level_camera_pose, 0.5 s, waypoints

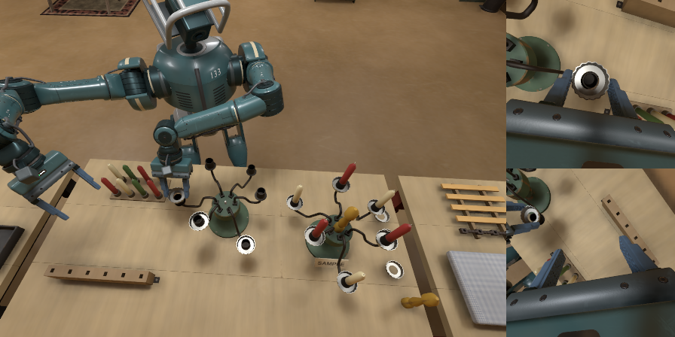R -429 533 261, 37 90 -20, -48 0 -88, 85. L -239 670 353, -2 90 -43, -100 0 5, 55. Base. Camera 846, 1 83 56, 100 -1 0
R393633315537590480452500412085 L440668338498590457400500505055 B500500500

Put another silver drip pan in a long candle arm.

L440671338498590457400500505049
